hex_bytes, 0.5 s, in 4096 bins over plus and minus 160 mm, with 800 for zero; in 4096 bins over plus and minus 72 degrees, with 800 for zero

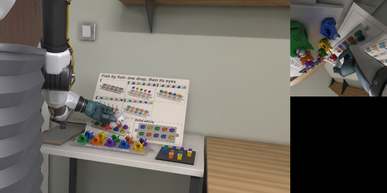R -101 249 1051, 93 10 -36, 28 45 85, 14, tips 15 26 124, 15 66 125, 7 45 63, -10 43 56, -22 42 51. Base. Camera 336, 1 13 99, 100 -6 0

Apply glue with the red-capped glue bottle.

7527FF77A79D995841FF8800800800800800800800800800800800800800800800800800800
